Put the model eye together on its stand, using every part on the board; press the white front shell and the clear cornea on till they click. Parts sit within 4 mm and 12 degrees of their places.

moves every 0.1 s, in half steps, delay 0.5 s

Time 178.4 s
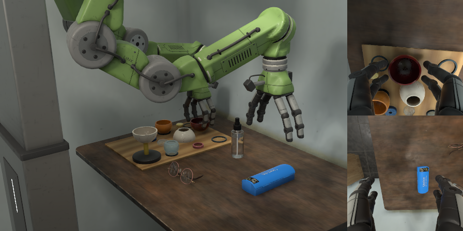C519 R558615548500600500448500585126t518426647i518574647m482574647r482426647e487575528 L516661691500600500558500419076t518546647i518454647m482454647r482546647e460575643

Lt500492493i500508491m500508491r500492491
Lt500489488i500512485m500512485r500488485
Lt500488486i500511487m500511487r500489487
Lt500491494i500501503m500500503r500499503
Lt500494504i500505507m500504507r500495507
Lt500496507i500511504m500511504r500491504
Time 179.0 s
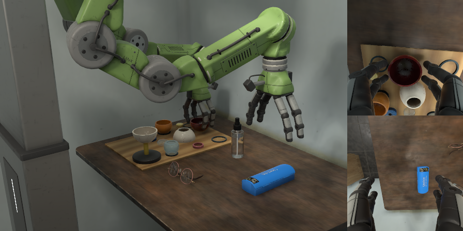C519 R558615548500600500448500585126t518426647i518574647m482574647r482426647e487575528 L516661691500600500558500419075t518546647i518455646m482455646r482545646e460575643

Li500515499m500515499r500489500
L498496499t500495501m500512498r500490498
L497478497i500511498m500510498r500489498
L491456490500498500500t500493499
L474442470500492500500
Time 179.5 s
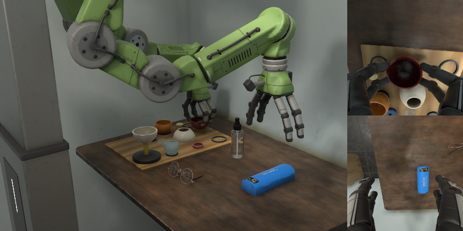C519 R558615548500600500448500585126t518426647i518574647m482574647r482426647e487575528 L516661691500600500558500419060t518536637i518460640m482460640r482537639e460575643

L458438450500486500500
L445442433499482502500
L437448424499482502500
L434454421499482502500
L435458419497480501500
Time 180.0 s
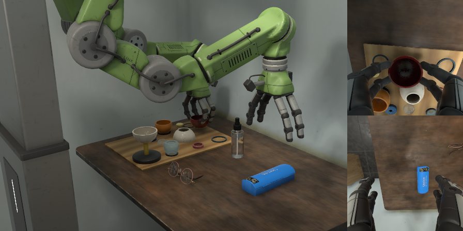C519 R558615548500600500448500585126t518426647i518574647m482574647r482426647e487575528 L516657691500600500559500419058t519538643i518463641m482464641r482537641e459575641

L435458419497480503500
L432458420497480503500
L432462420497482501500
L431468417497482501500
L430480415499482504500
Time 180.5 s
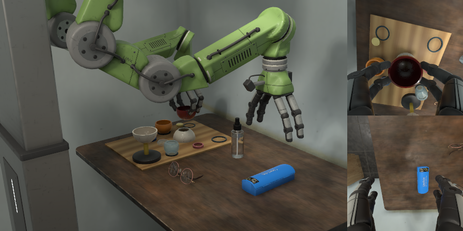C519 R558615547500600500448500585126t518426647i518574647m482574647r482426647e487575528 L502642674501600501569500428058t519538643i518463641m482464640r482537641e441580625

L431494417499482504500
L437506426497484501500
L444512435497488501500
L455512447
L467510461m500509499r500488497
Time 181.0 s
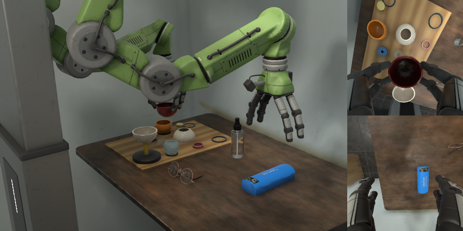C519 R558615548500600500448500585126t518426647i518574647m482574647r482426647e487575528 L486632653501600501581499441058t519538643i518463641m482464640r482537641e422579609

L480506478
hold
hold
hold
hold
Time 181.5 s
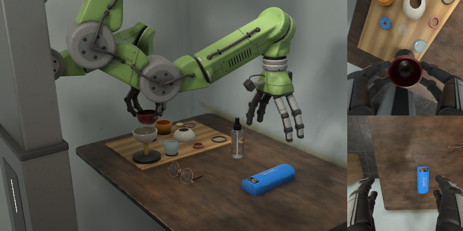C519 R558615547500600500448500585126t518426647i518574647m482574647r482426647e487575528 L471633635500600501587500451058t519538643i518463641m482464640r482537641e403578599

L500514500
L502530501
L502540501
L500540500
L498534499
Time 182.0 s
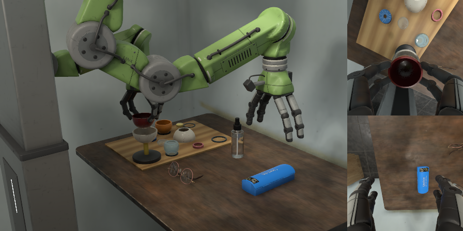C519 R558615548500600500448500585126t518426647i518574647m482574647r482426647e487575528 L469634632500600500587500451058t519538643i518463641m482464641r482537641e400578598

L498524499
L498512499
hold
hold
hold
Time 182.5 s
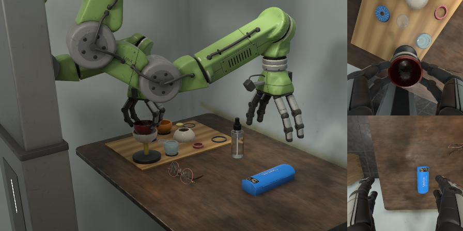C519 R558615548500600500448500585126t518426647i518574647m482574647r482426647e487575528 L469641632500600500587500451058t519538643i518463641m482464641r482537641e400580599

hold
hold
hold
L496502499t500496500i500506500m500506500r500493499
L496500499t500499500i500501500m500501500r500499500
L498498499t500501501i500499501m500499501r500501501
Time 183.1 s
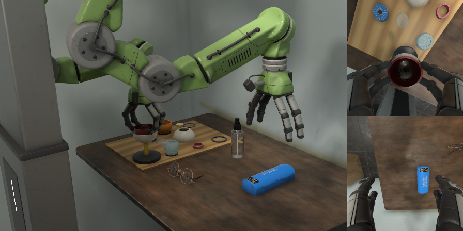C519 R558615547500600500448500585126t518426647i518574647m482574647r482426647e487575528 L469644632500600500587500451058t519538643i518463641m482464641r482537641e400581599

L499492502500498500500t500501503i500499503m500499503r500501503
L500474513500496500500t500502504i500498504m500498504r500502504
L503458528500492500500t500502503i500498504m500498504r500502504
L512454557500484500500t500505502i500496503m500496503r500504503
L520464583500474500500i500496502m500495502r500504502
L523490601500470500500t500503500i500496501r500503501
L523518605500470500500i500498500m500497500r500502500
L523536605500470500500
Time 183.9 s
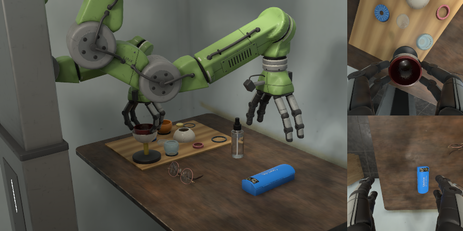C519 R558615548500600500448500585126t518426647i518574647m482574647r482426647e487575528 L469642633500600500587500451063t519540645i518461643m482461643r482539643e401581599

L498498499500500500500
L494500498i500499500
hold
hold
hold
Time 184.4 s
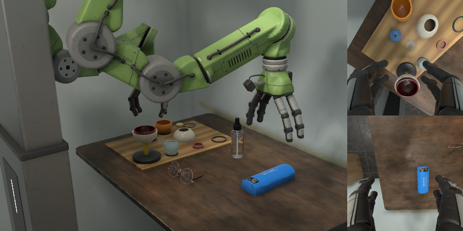C519 R558615548500600500448500585126t518426647i518574647m482574647r482426647e487575528 L474636653500600499595500470074t519545647i518455647m482455647r482545647e415581604

L520500505
L544498508
L565498514500496500500
L569498528501492498500
L536500550503484499500
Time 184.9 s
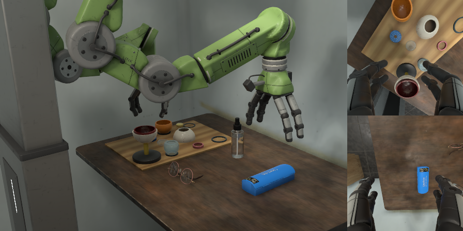C519 R558615547500600500448500585126t518426647i518574647m482574647r482426647e487575528 L474636652500600499595500469075t519545647i518454647m482454647r482546647e415581604

L493502571503478499500
L465514583501474498500
L463526585501474498500
L475542580503476499500
L491550575504478499500
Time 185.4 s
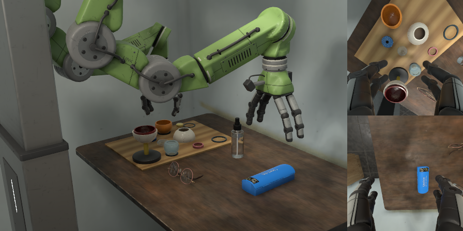C519 R558615548500600500448500585126t518426647i518574647m482574647r482426647e487575528 L484636655499600499596500472075t519545647i518454647m482454647r482546647e424582611

L503550565502484501500
L507544553502490501500
L507536541
L505526529
L502514518
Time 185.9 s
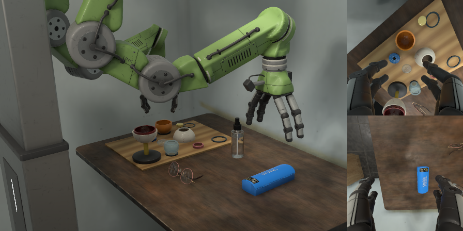C519 R558615547500600500448500585126t518426647i518574647m482574647r482426647e487575528 L481642677501600499600499494075t519545647i518454647m482454647r482546647e430584619

hold
hold
hold
hold
L499512496
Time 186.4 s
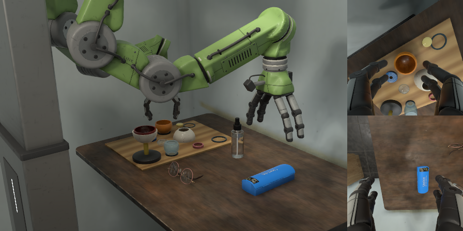C519 R558615548500600500448500585126t518426647i518574647m482574647r482426647e487575528 L482653690500600500600500502075t519545647i518454647m482454647r482546647e436585628

L499526496
L499534497
L499534497
L497528497
L498520499
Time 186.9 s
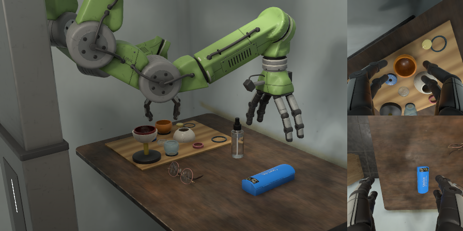C519 R558615548500600500448500585126t518426647i518574647m482574647r482426647e487575528 L482653691500600500600500502075t519545647i518454647m482454647r482546647e436585629

hold
hold
L499498497
hold
Lt500498499i500502500m500503499r500497499
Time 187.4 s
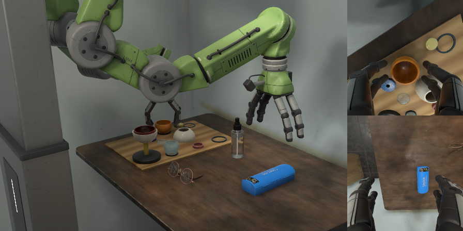C519 R558615548500600500448500585126t518426647i518574647m482574647r482426647e487575528 L482661690500600500600500502075t519545647i518454647m482454647r482546647e436587629

Lt500493492i500508492m500508491r500492491
Lt500490488i500511487m500512485r500488485
Lt500489486i500511486m500511487r500489487
Lt500491491i500510491m500511493r500490493
Lt500494496i500499500m500499500r500502500
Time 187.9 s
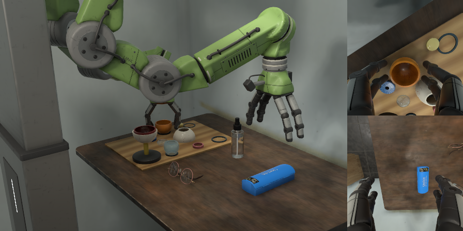C519 R558615548500600500448500585126t518426647i518574647m482574647r482426647e487575528 L482663690500600500600500502075t519545647i518454647m482454647r482546647e436587629

Lt500498505i500502501m500502500r500498500
Lt500502508i500506500m500507499r500494499
L498496499t500500506i500511498m500511497r500491498
L499478497t500497502i500509498m500509498
L500458494t500495499i500507498m500507498
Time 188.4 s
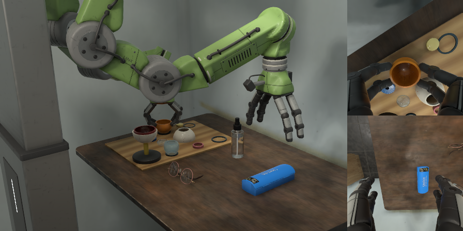C519 R558615548500600500448500585126t518426647i518574647m482574647r482426647e487575528 L482663690500600500600500502049t519533633i518467633m482468632r482532632e436587629

L505436479500496500500i500506499
L507424460500488500500
L514426439500476500500
L519440420500468500500
L521456408497464501500
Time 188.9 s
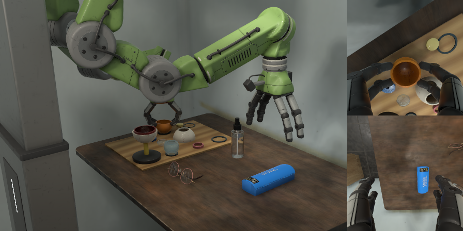C519 R558615548500600500448500585126t518426647i518574647m482574647r482426647e487575528 L482662690500600500600500502050t519535640i518469634m482469633r482533633e436587629

L523466402497462501500
L518470398497462501500
L509472398498462499500
L492472400498462499500
L473472404498462499500
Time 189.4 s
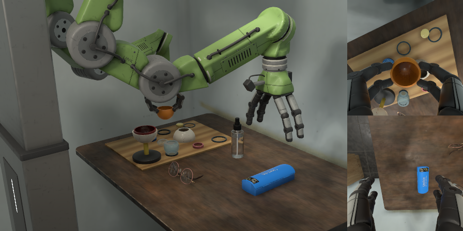C519 R558615548500600500448500585126t518426647i518574647m482574647r482426647e487575528 L485644678501600502599499517049t519534640i518468635m482469633r482532633e432585621

L449474415497462501500
L433478429497464501500
L428484444497472501500
L433494454497480501500
L448506466497488501500i500506499m500506499
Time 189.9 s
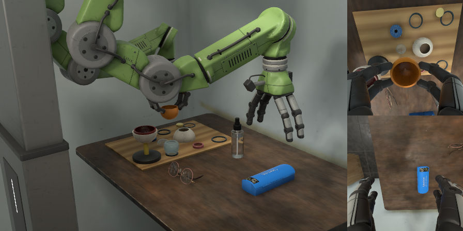C519 R558615548500600500448500585126t518426647i518574647m482574647r482426647e487575528 L489636653500600502587499549049t519534640i518468635m482469633r482532633e424585611

L463516477
L480512489
L493506496
hold
hold
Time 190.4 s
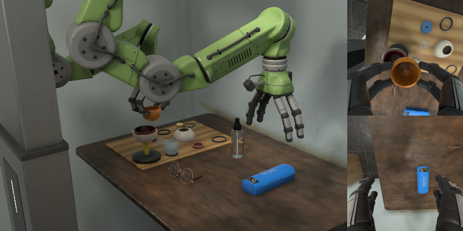C519 R558615547500600500448500585126t518426647i518574647m482574647r482426647e487575528 L475631637500600502572499570049t519534640i518468635m482469633r482532633e406583602

L496514499r500492498
L495530496
L497540497
L499538497
L498532499
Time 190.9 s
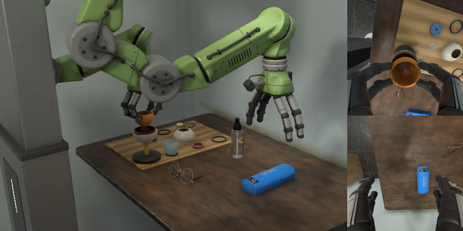C519 R558615548500600500448500585126t518426647i518574647m482574647r482426647e487575528 L469633633499600501569500572049t519533640i518468635m482468633r482532633e401583599

L498524499
L498512499
Lm500507499
hold
hold
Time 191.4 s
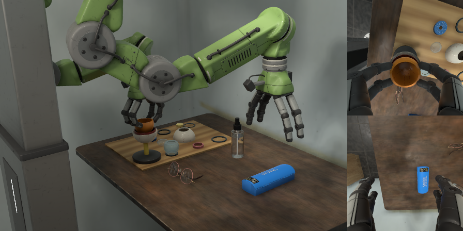C519 R558615548500600500448500585126t518426647i518574647m482574647r482426647e487575528 L469640632499600501569500572049t519533640i518468635m482468633r482532633e401585599

L498502499i500504499m500504499r500496499
L498500499t500500501i500501500m500501500r500499500
L498498499t500501502i500499502m500499502r500501502
L498494499t500502502i500498503m500498503r500502503
L502478501500498500500t500503503i500498504m500498504r500502504
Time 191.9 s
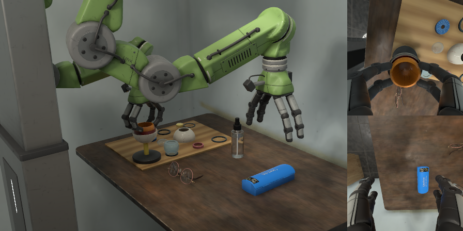C519 R558615547500600500448500585126t518426647i518574647m482574647r482426647e487575528 L469643632500600501569499572049t519533639i518468635m482468634r482532633e400586599

L513464505500490500500t500503503i500498504m500497504r500502504
L536462512500470500500t500503501i500497502m500496504r500504504
L559472520500448500500t500501499i500497501m500496503r500504503
L574484525500436500500t499501497
L576498526500434500500i500498500
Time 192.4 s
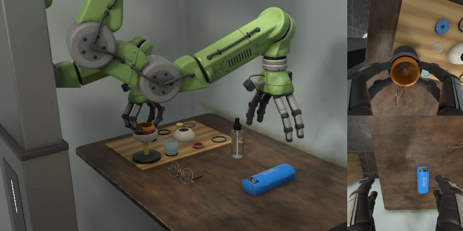C519 R558615548500600500448500585126t518426647i518574647m482574647r482426647e487575528 L469642632499600501569500572053t519535641i518466637m482466636r482534636e400586599

L561526521500434500500t500502499r500501500
L540554514501436498500
L517566506501446498500
L504564499501460498500
L499554497501480498500
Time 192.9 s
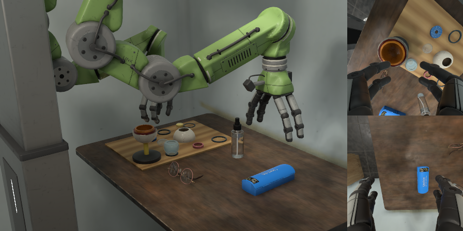C519 R558615547500600500448500585126t518426647i518574647m482574647r482426647e487575528 L482635637499600501537500593060t518538641i518462640m482461641r482539641e412587605

L498542499
L498524499
L496510499499500497500
hold
hold
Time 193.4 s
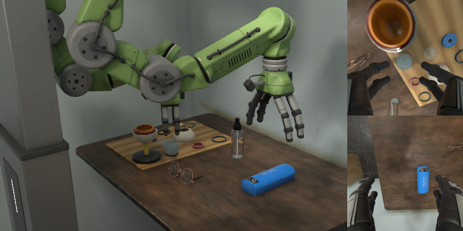C519 R558615548500600500448500585126t518426647i518574647m482574647r482426647e487575528 L490649639498600500490500600063t519540641i518461640m482461641r482539641e421593609

L496514499t500498497i500503496m500502496r500497496
L497528497t500494492i500505493m500504493r500495493
L497536497t500495493i500505493m500504493r500495493
L498536499i500503495m500504494r500497494
L498530499t500499499
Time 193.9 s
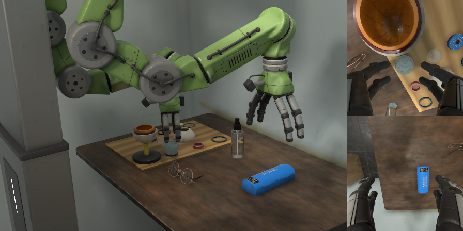C519 R558615548500600500448500585126t518426647i518574647m482574647r482426647e487575528 L490654639499600500490500599063t519540641i518461640m482461641r482539641e420594608

L496522499t500499499
L498510499t500498500i500502499m500502499r500498499
Lt500498502i500506498m500505498r500494498
Lt500499499i500499500m500499500r500500501
Li500498501m500498501r500502501
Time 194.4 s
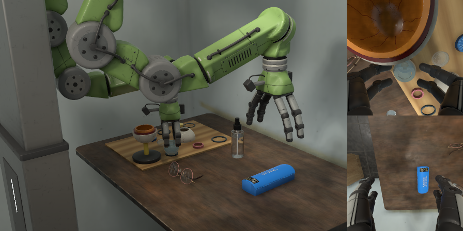C519 R558615548500600500448500585126t518426647i518574647m482574647r482426647e487575528 L490661639499600500490500599051t519534633i518467633m482466633r482533633e420595608

Lt500498497i500503500m500503500r500498500
Lt500493498i500510499m500510499r500490499
Lt500489499i500510499m500511499r500489499
Lt500489500i500505500m500505500r500495500
Lt500500499i500503498m500503498r500497498
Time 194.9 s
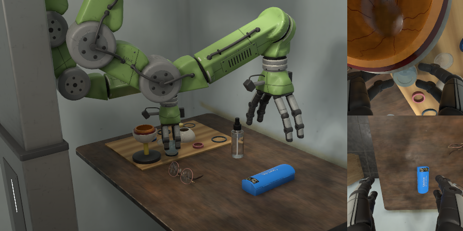C519 R558615548500600500448500585126t518426647i518574647m482574647r482426647e487575528 L490664639499600500490500599046t519532633i518469631m482469631r482530631e420595608

Lt500498497i500509495m500509495r500494496
Lt500496496i500513494m500513494r500490495
Lt500494497r500488495
L498496499i500511496m500511496
L498478499r500487495
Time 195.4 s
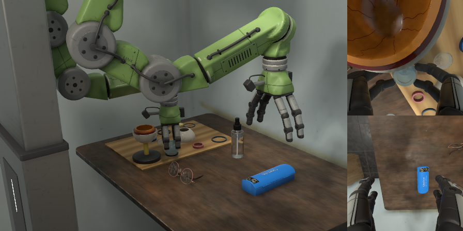C519 R558615548500600500448500585126t518426647i518574647m482574647r482426647e487575528 L490663639500600500490500599035t519525632i518473632m482473632r482525632e420595608

L498456499
L500430500
L498410499
L494396498500506500500
L484396497501514503500
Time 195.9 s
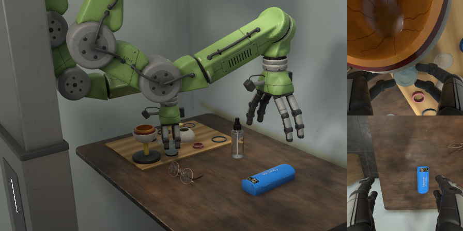C519 R558615548500600500448500585126t518426647i518574647m482574647r482426647e487575528 L490663639499600500490500599035t519527631i518475631m482474630r482527631e420595608

L461408489501518503500
L441428482499518502500
L427464477499516502500
L427496477499514502500
L437516481
